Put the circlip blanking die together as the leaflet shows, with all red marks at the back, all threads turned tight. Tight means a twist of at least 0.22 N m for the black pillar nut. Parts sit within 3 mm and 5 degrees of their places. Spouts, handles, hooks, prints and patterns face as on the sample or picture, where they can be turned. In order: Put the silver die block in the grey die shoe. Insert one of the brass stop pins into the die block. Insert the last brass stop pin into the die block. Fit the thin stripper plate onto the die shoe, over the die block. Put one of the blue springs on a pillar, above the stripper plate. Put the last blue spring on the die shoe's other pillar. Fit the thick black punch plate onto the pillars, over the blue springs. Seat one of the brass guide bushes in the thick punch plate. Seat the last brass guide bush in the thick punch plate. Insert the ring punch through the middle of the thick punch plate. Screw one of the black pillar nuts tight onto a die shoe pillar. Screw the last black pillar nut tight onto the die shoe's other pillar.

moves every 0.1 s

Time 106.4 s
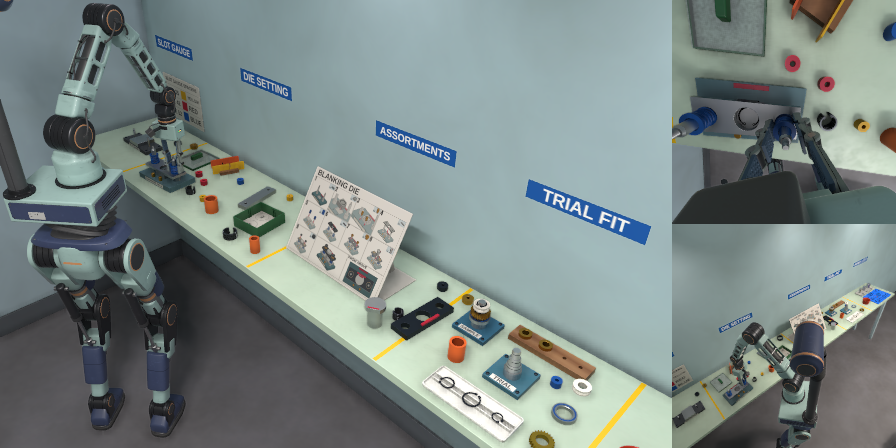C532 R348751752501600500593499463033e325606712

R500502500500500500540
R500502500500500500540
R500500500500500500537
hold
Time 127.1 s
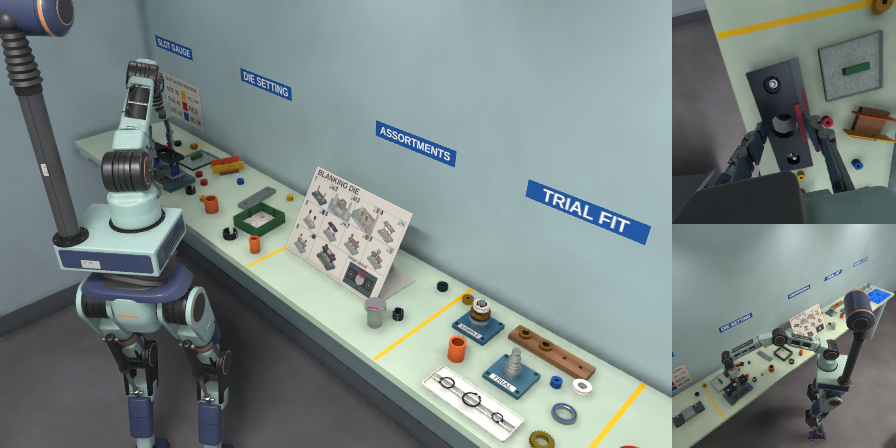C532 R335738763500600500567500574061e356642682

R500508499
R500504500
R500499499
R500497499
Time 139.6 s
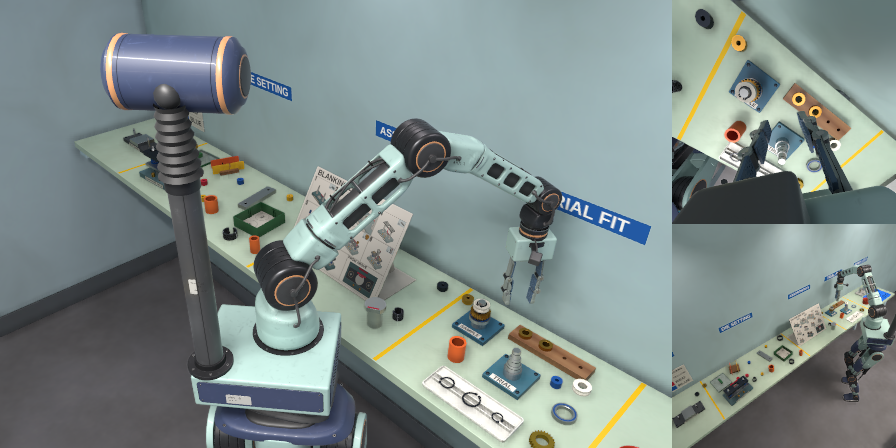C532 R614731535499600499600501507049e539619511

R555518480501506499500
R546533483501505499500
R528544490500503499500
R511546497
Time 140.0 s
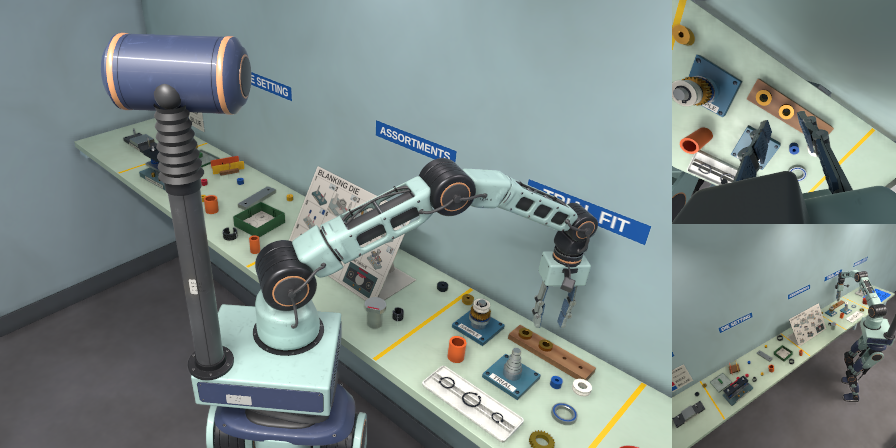C532 R630746529498600500600502502049e553639508

R502537501500501498500
R501525501
R500512501
R500505501
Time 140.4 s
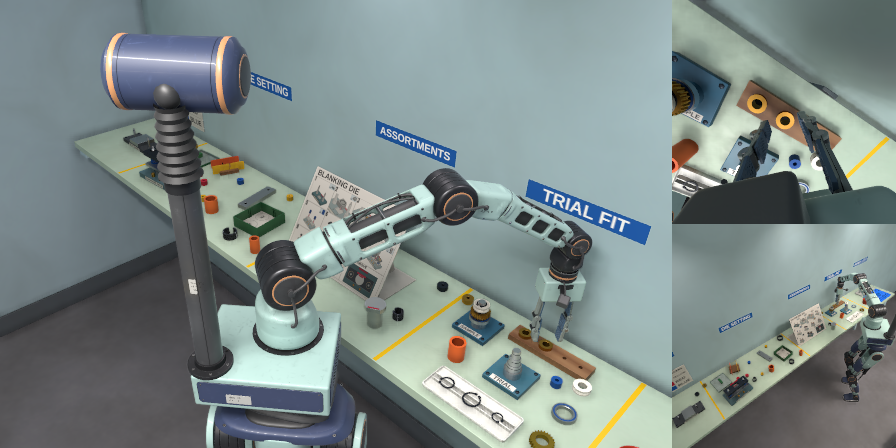C532 R631755529500600500600500501049e555645509

hold
hold
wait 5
R499500500
hold
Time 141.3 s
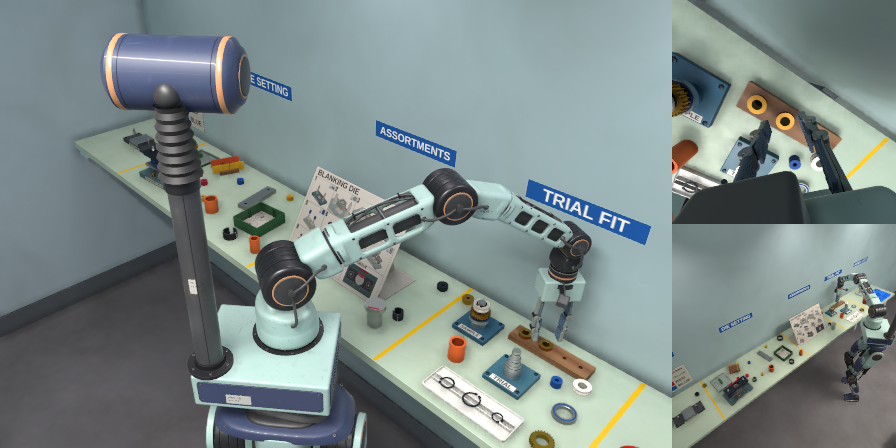C532 R631755529500600500600500501049e555644509

hold
hold
R500505498
R499510496
R499511496
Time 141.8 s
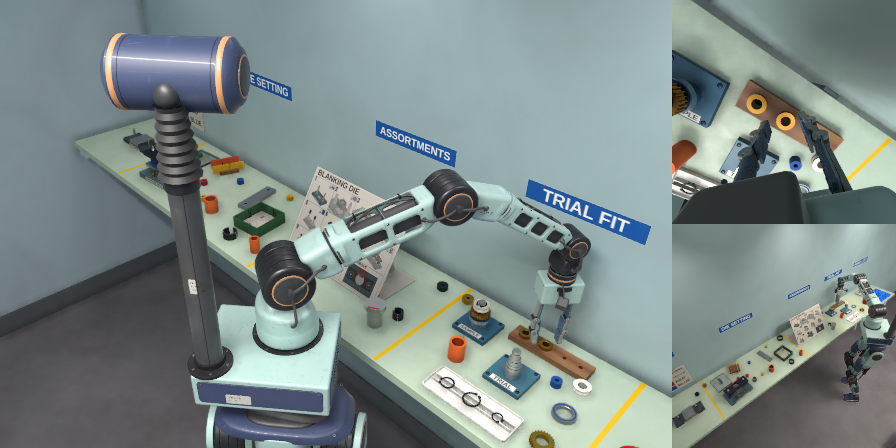C532 R630757528500600500600500501049e555645509

R501508499
R500505500
R500503500
hold
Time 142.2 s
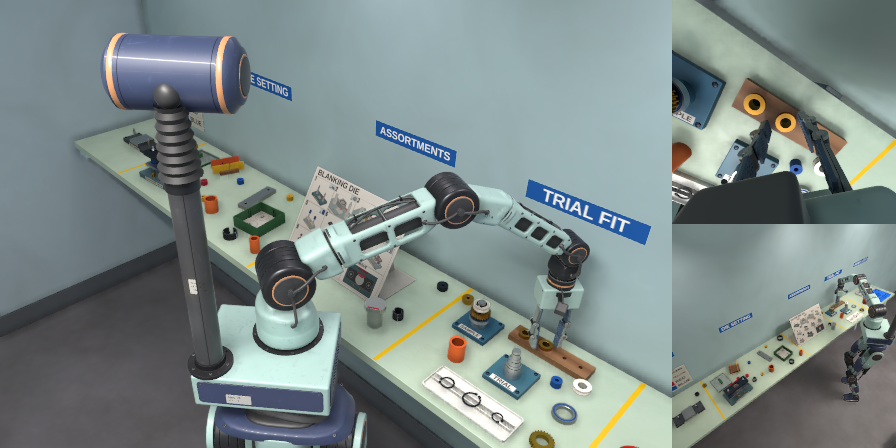C532 R630760528500600500600500501049e556647509

hold
hold
hold
hold
hold
R501500500
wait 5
R500500501
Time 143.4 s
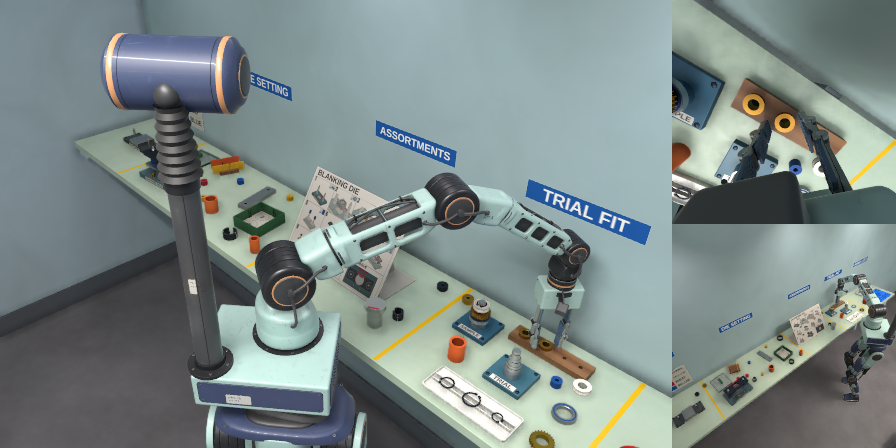C532 R631760528500600500600500501049e556647509

R500501501
hold
hold
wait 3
R501500500500500500460
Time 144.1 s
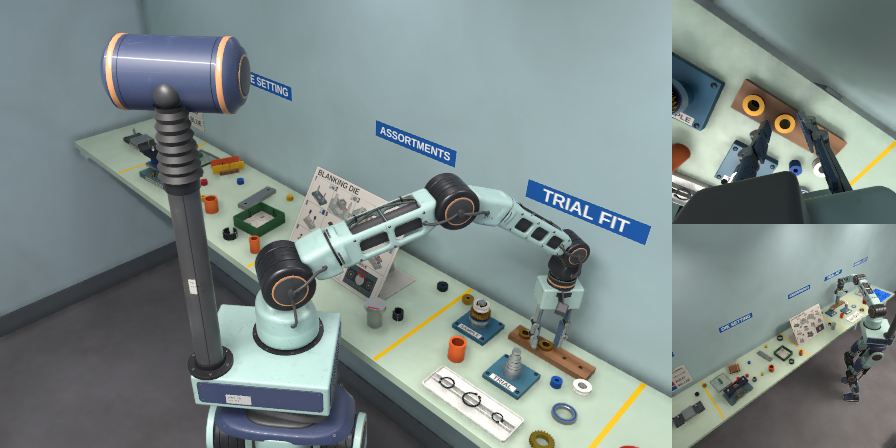C532 R631760528500600500600500501049e556647509

R501500500500500500460
R500500500500500500460
R500500500500500500462
hold
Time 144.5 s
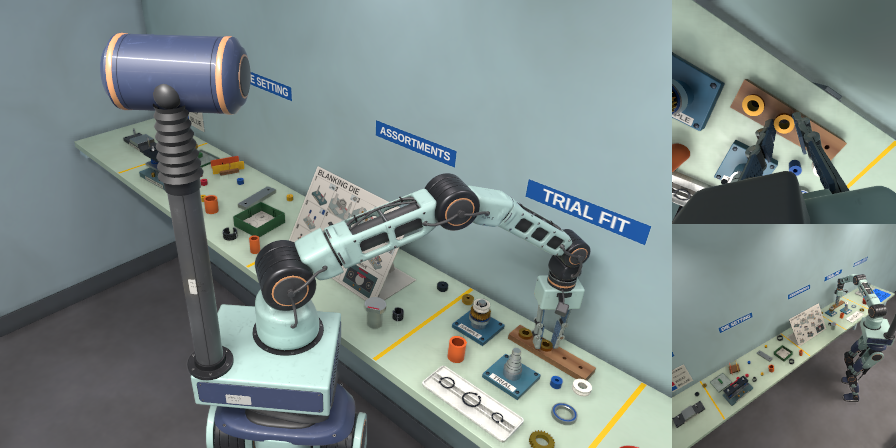C532 R631760528500600500600500501032e556647509

hold
R500496500
R500490500
R500481500
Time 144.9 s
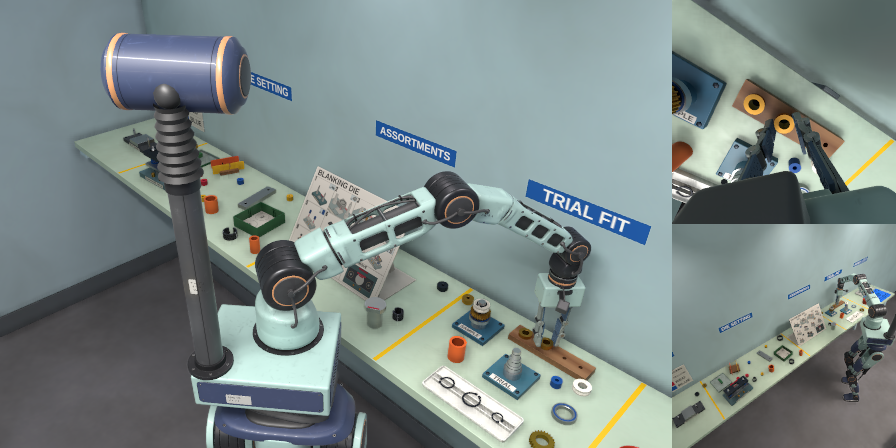C532 R631757528500600500600500501032e556646509

R499473500
R500461500
R500449500
R494442503
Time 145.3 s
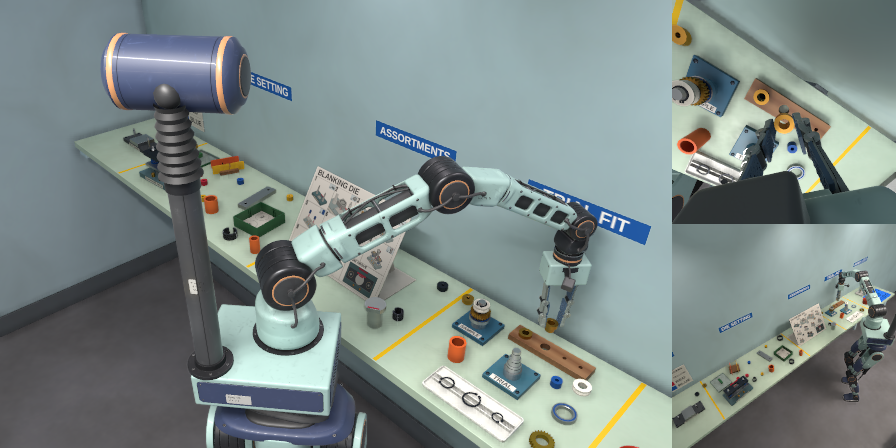C532 R631739528500600500600500501032e552637508

R483443508
R468457515
R453478523
R444493528
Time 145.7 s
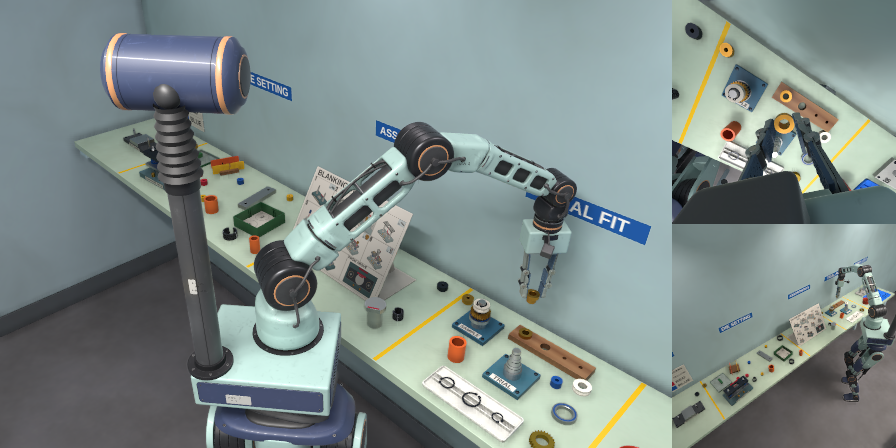C532 R615724536501600500600499501032e540620509

R441499529
R441500529
R441500529
R441500529
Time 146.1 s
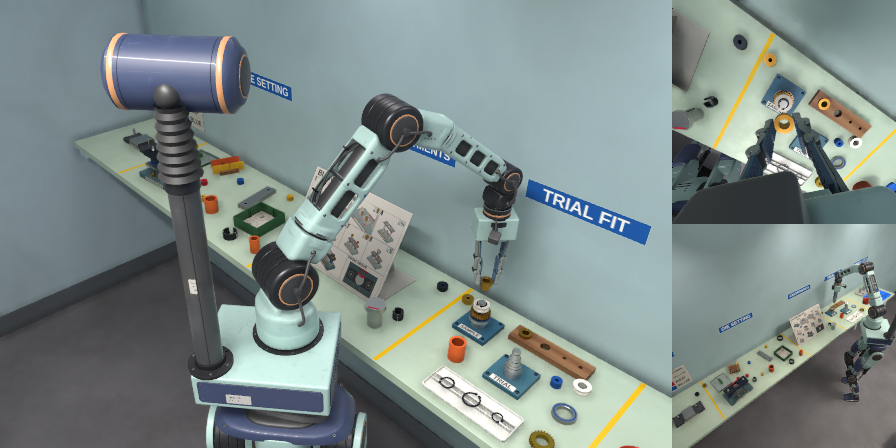C532 R592724547501600500600499501032e525607513

R441500528
R442500528500501501500
R442499529
R442499529
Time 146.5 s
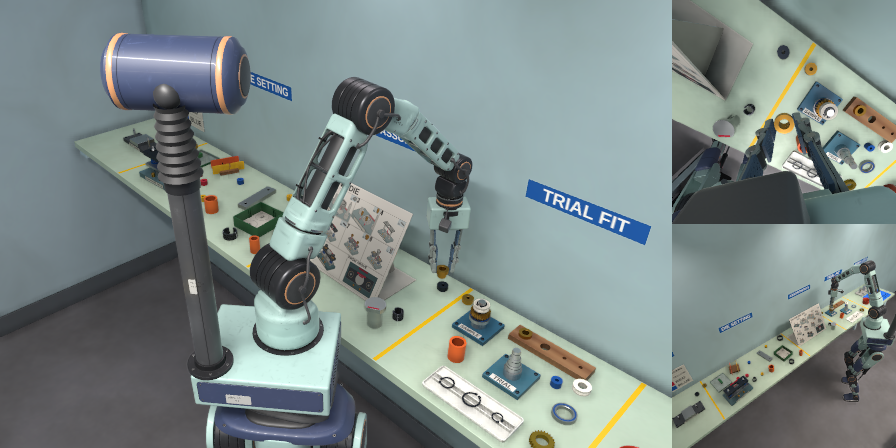C532 R564724561501600500600499500032e512600516

R442500530
R443500532
R444500534
R445500535
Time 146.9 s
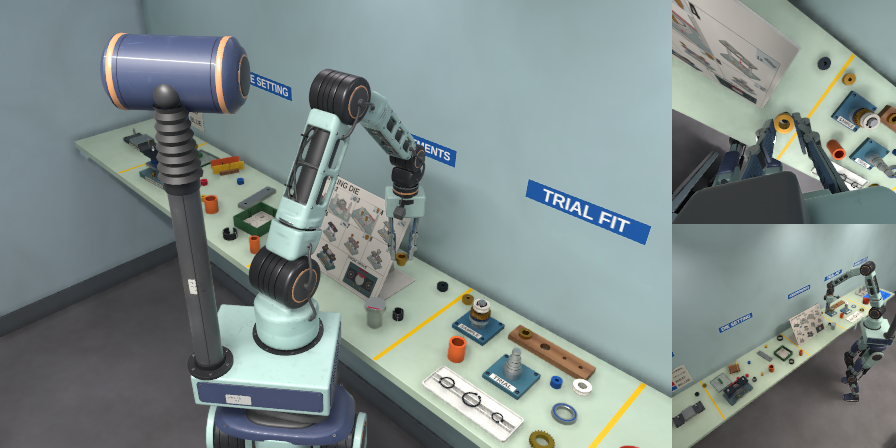C532 R539724575501600500600499500032e501597520

R446500537500501501500
R447500539
R448500539
R448500540
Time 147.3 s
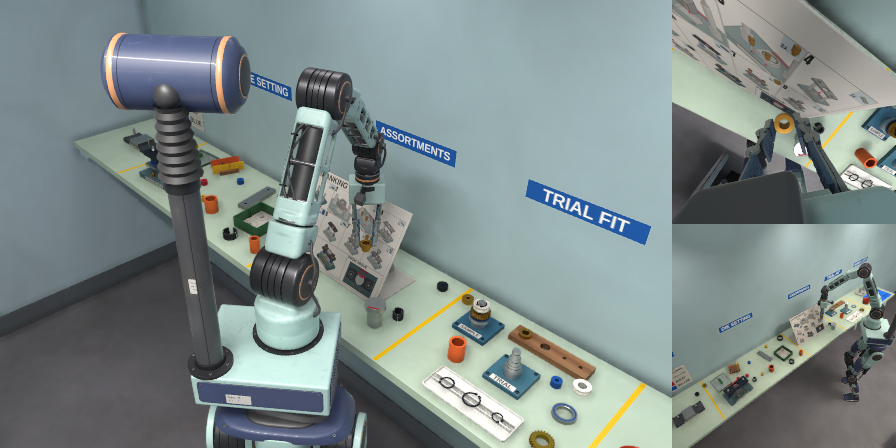C532 R517724592500600499600500499032e493598527

R448499541
R450499541
R449500542
R450500541501501501500
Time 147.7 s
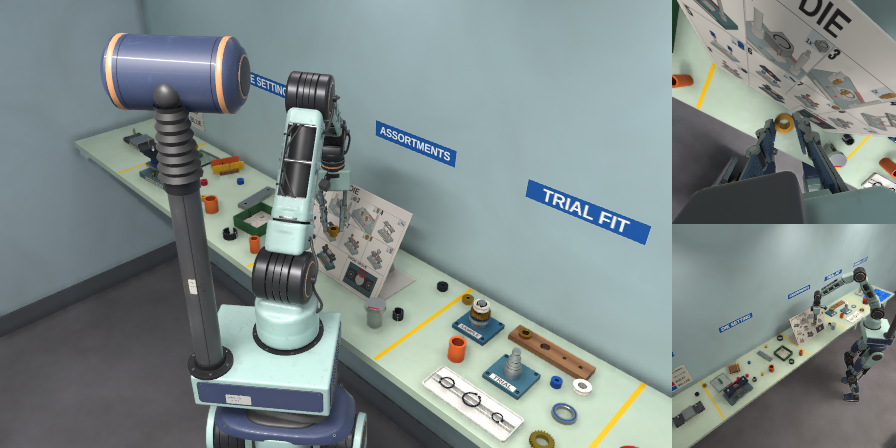C532 R495724610501600499600499499032e486603538

R449500541
R449500541
R449500542
R450500541
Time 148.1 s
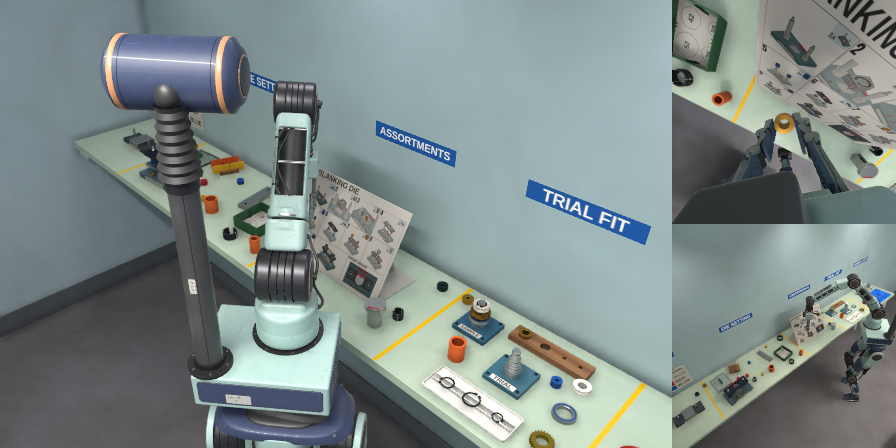C532 R473724628500600499600500498032e478611549

R449500541
R452500539501501500500
R457500535
R466499528
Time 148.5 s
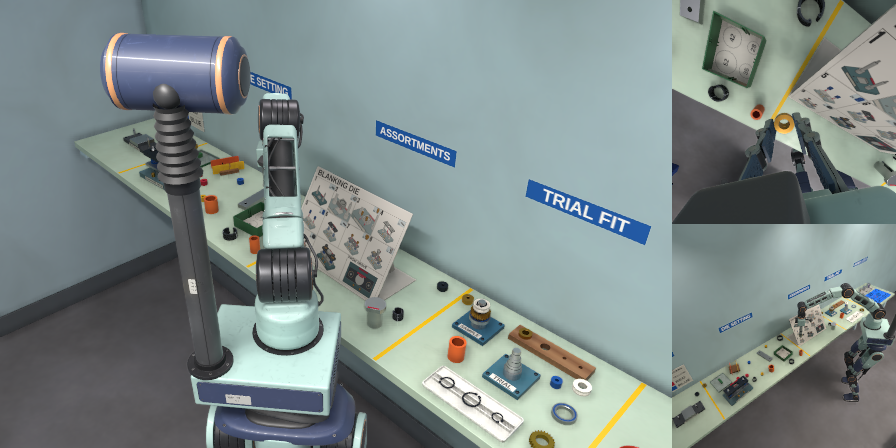C532 R453724644501600499600499497032e467625561

R476499521501500501500
R487499512
R495500505
R499500501
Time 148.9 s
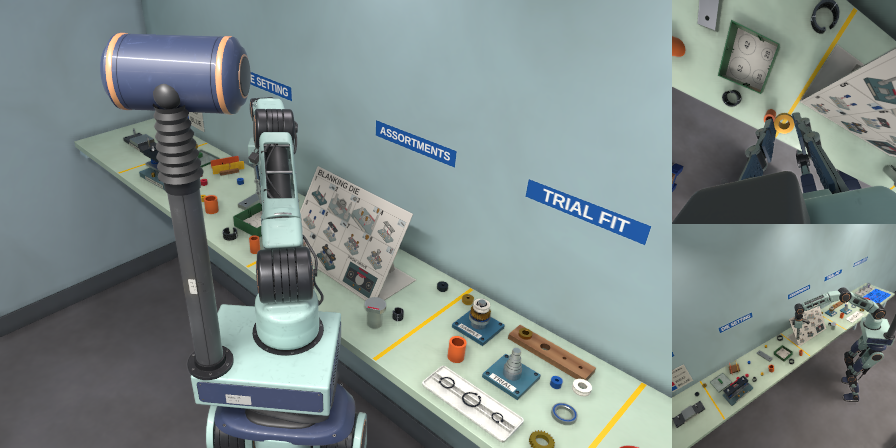C532 R448724648500600500600500497032e464632565

hold
hold
B501501500
B502503500
B505506500
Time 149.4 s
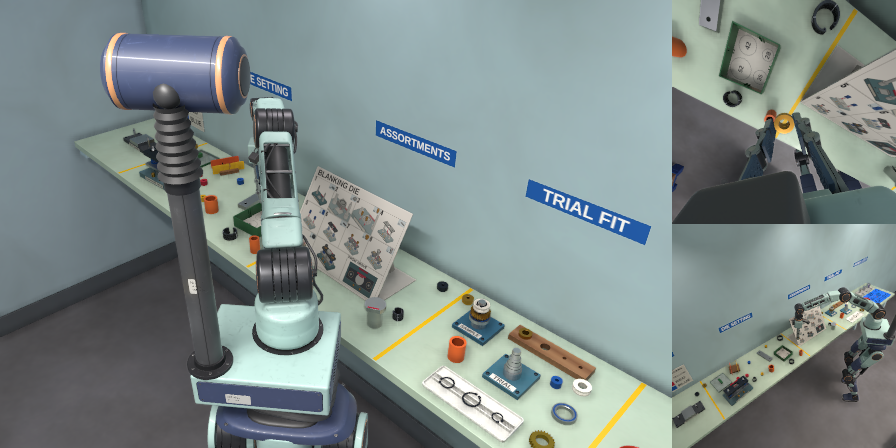C532 R447724649500600500600500497032e463632565

B507509500
B510512500
B512514500
B515517501
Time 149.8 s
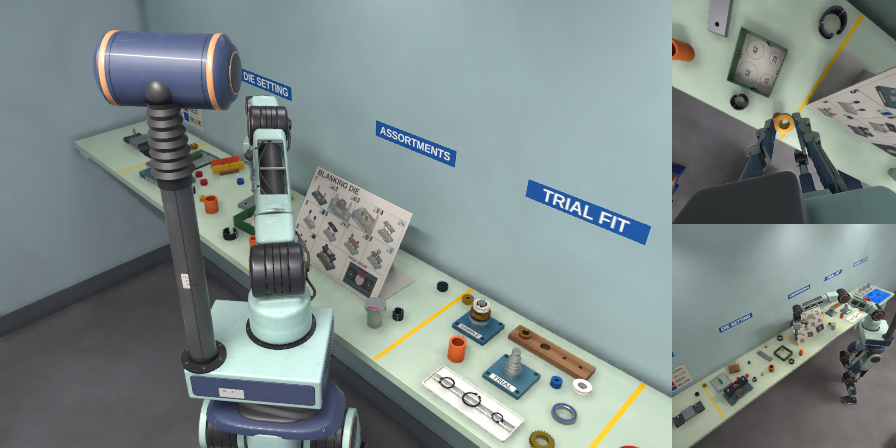C532 R443724653500600500600500497032e459632570

B517520501
B518523501
B520526500
B523528500
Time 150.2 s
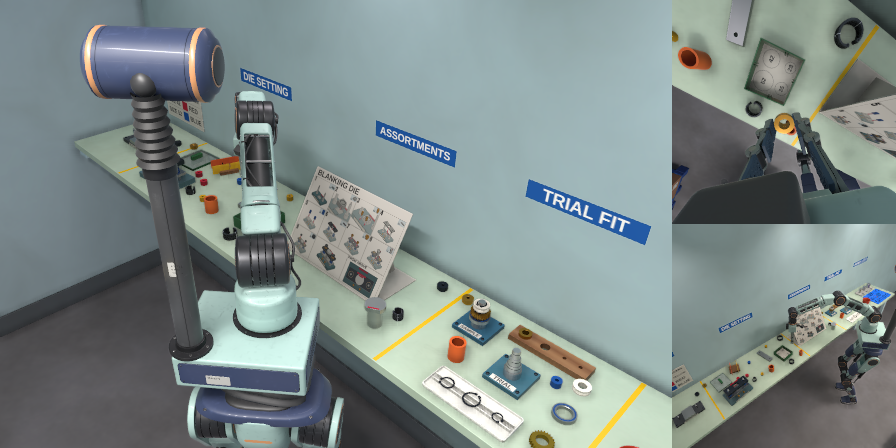C532 R434724662500600500600500497032e450632579

B525530501
B526531501
B527533501
B529535501
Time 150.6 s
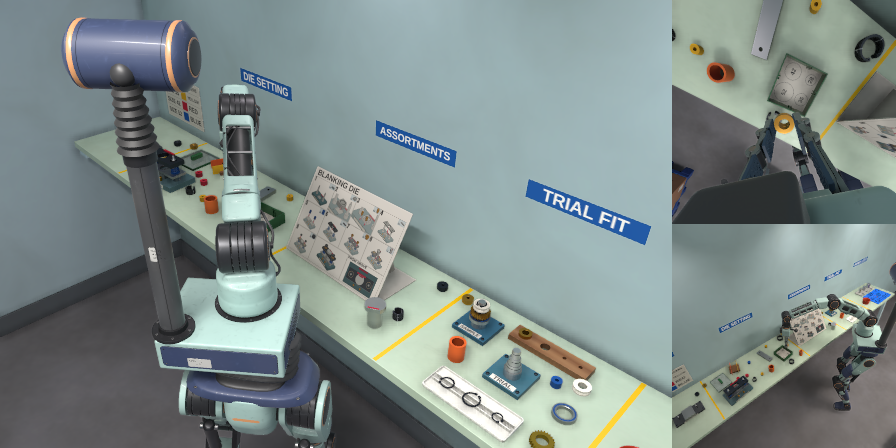C532 R423724673500600500600500498032e438632591

B530537501
B531537500
B531538500
B532539501
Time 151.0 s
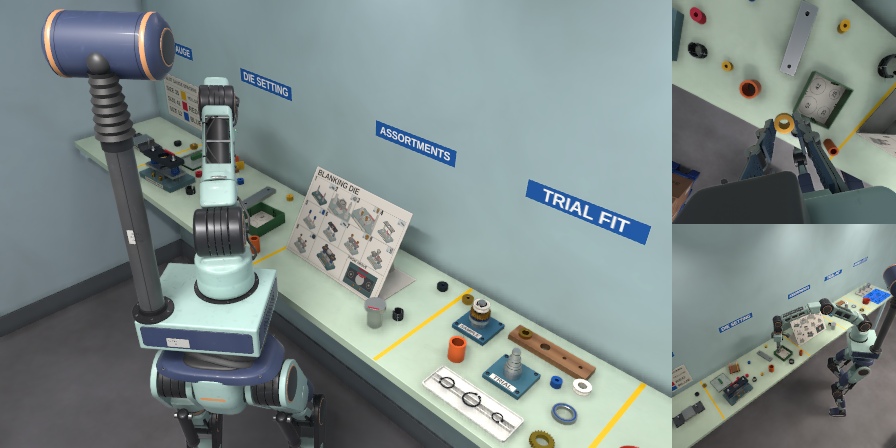C532 R406724690500600500600500498032e423632606

B532539501
B533540501
B533540501
B532539501
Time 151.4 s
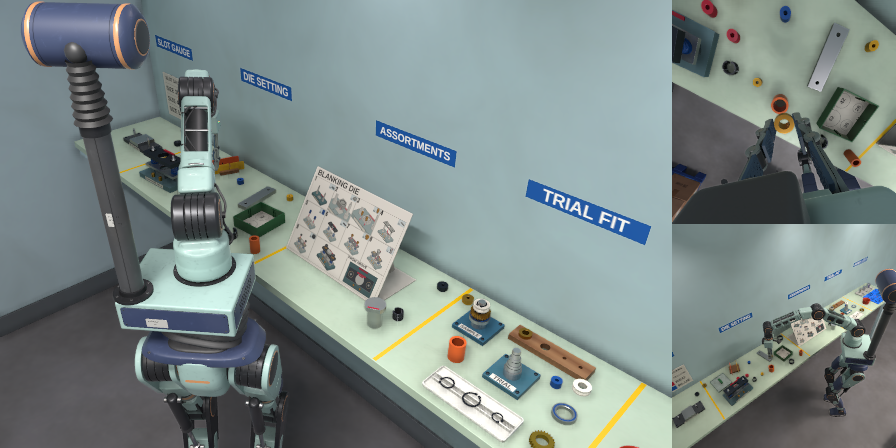C532 R392724704500600500600500498032e407632622

B532539501
B532539501
B531538501
B530536501
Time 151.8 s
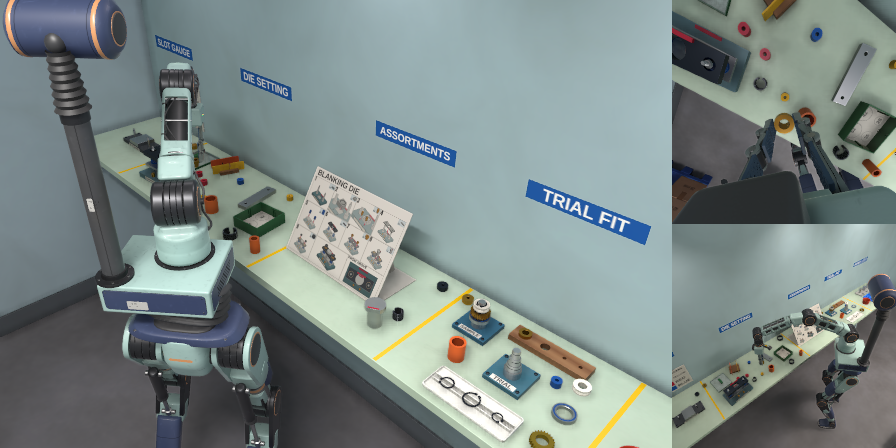C532 R374724721500600500600500498032e392632638

B529535501
B527533500
B526531500
B525530501
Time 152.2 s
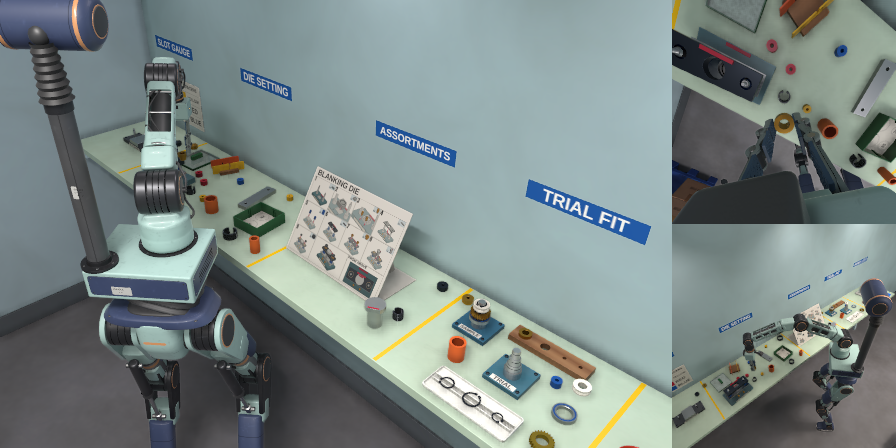C532 R361724734500600500600500499032e378632651

B523528501
B520525501
B518522500
B517520500
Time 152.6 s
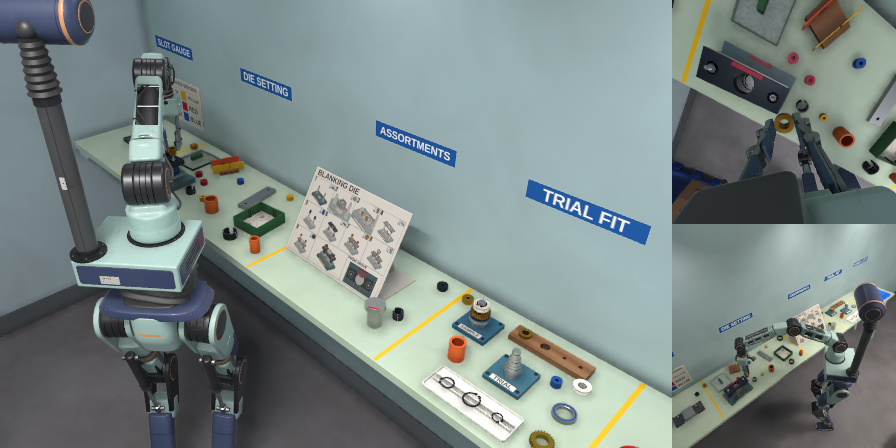C532 R350724745500600500600500499032e368632661

B515518500
B512515501
B509512501
B507509500
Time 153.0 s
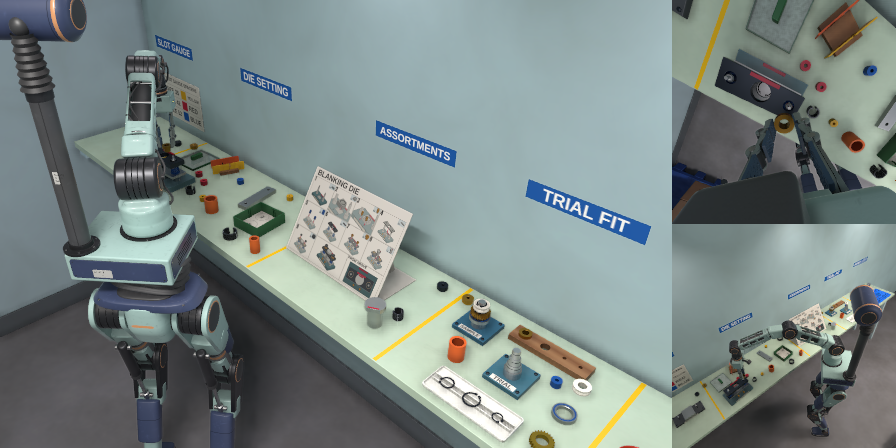C532 R345724750500600500600500499032e361632667

B505506500
hold
hold
hold
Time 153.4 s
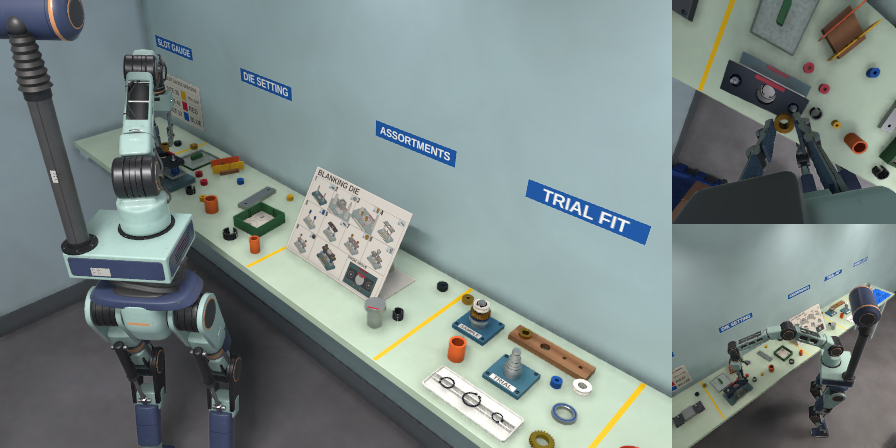C532 R343724752500600500600500499032e360632669

hold
hold
R507502501500501500500
R513504502
